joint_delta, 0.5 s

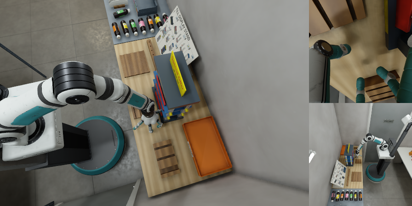R joints 0 58 99 -41 25 109, 595 -67 43, 6 -28 -96, 30 -91 28, 67, tips 0 -42 147, 112 -36 129, 24 34 147, -24 34 147, -112 -36 130. Torso joints 838. Base. Camera 536 -227 1026, 11 29 -95, 96 -27 3

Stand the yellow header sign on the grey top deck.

R500485497523514474499i500500500m500500500r500500500l498499498 B500500500
